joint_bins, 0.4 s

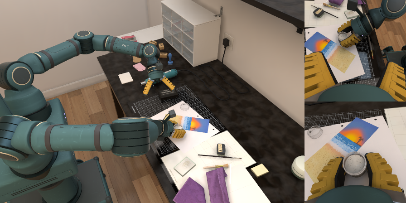R joints 32 68 31 113 10 -50 119, 624 -128 794, 79 12 -60, 15 -99 0, 37. L joints 35 82 69 81 133 -63 -72, 604 5 913, -17 -74 -65, -97 23 0, 85. Torso joints 104. Camera 296 -802 1631, 24 71 -66, 92 -39 -9

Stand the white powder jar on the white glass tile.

128 111 131 113 155 141 125 95 128 128 128 128 128 128 128 249 128
